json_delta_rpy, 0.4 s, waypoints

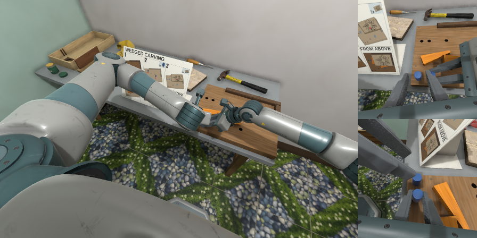R 575 87 57, 9 64 -77, 99 -14 0, 27. L 545 133 136, 64 11 -76, 16 -99 0, 47. Base. Camera 123 30 685, 54 24 -81, 41 -91 0

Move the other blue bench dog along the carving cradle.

{"right": {"position": {"x": 0.2, "y": -2.3, "z": 37.5}, "rotation": {"roll": 0.1, "pitch": 0.0, "yaw": 0.0}, "grip": 0.00}, "left": {"position": {"x": 3.9, "y": 2.9, "z": -8.4}, "rotation": {"roll": -0.1, "pitch": 0.1, "yaw": -0.1}}, "base": {"forward": 0.2, "left": 0.1, "turn_left": 0.0}}
